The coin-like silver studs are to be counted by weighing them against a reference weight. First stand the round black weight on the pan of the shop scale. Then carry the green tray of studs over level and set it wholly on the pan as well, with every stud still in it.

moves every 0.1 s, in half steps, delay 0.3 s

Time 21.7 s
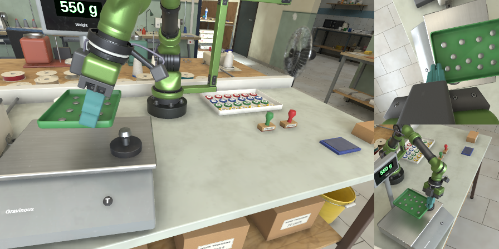C530 R453554338465593495485500599003e487486417

R493554501
R499544501
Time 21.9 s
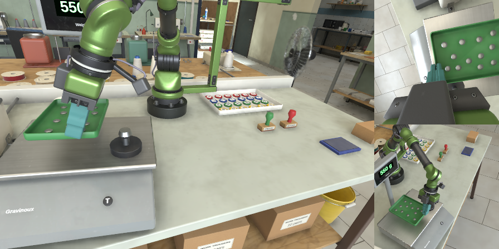C530 R447561338465594494483500598003e484487416

R501532501
R503520500
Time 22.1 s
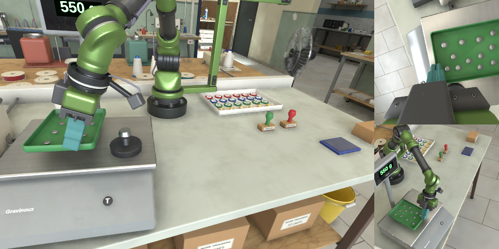C530 R445568339465594494483500598003e483489414

R501510499
R500502500
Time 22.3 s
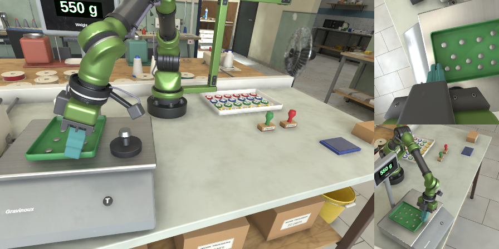C530 R445573339465594494483500598003e483490413

hold
hold
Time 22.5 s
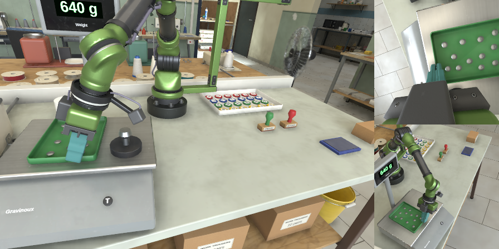C530 R445575339465593494483500598003e483491412

R500502500500500500514
hold
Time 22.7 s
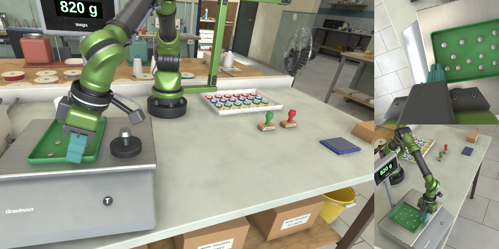C530 R445575339465593494483500598003e483491412

hold
hold
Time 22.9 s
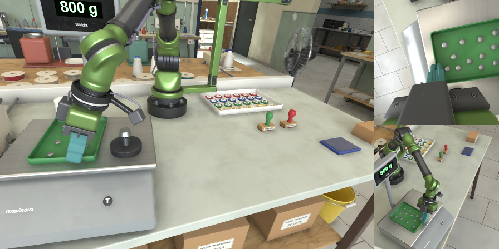C530 R445575339465593494483500598003e483491412

hold
hold
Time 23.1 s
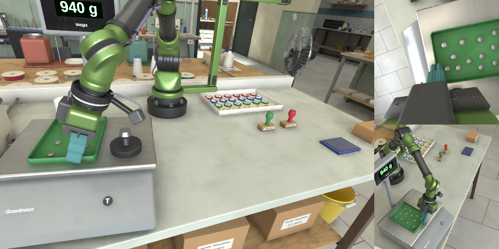C530 R445575339465593494483500598003e483491412

R500498500
R500486500
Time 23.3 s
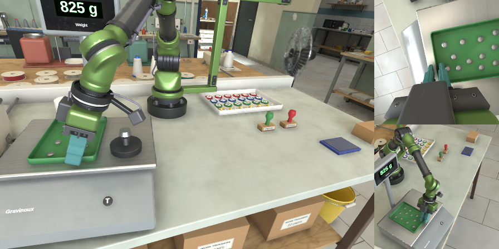C530 R445575339465594494483500598017e483491412

R500470500
R500448500
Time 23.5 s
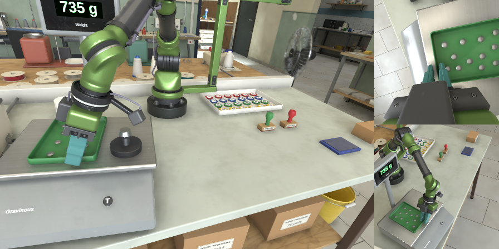C530 R445575339465594494483500598017e483491412

R500430500e494484520
R500420500
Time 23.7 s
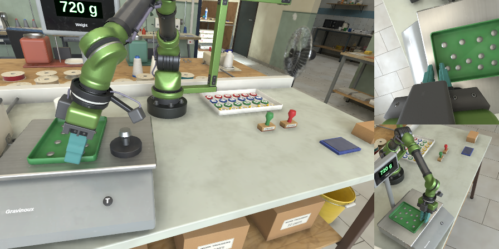C530 R445573339465594494483500598017e483490412

R499420499
R500436500
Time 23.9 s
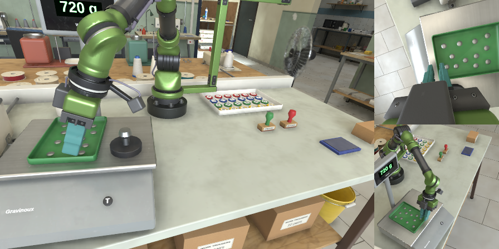C530 R445564339465593494482500598017e483488415

R500460500
R500482500
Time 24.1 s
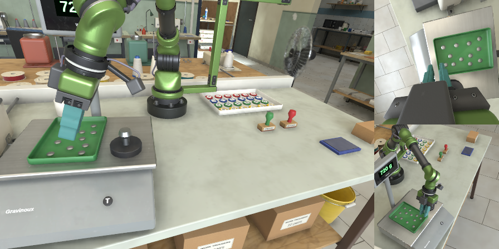C530 R445557339465594494483500598017e483487416

hold
hold
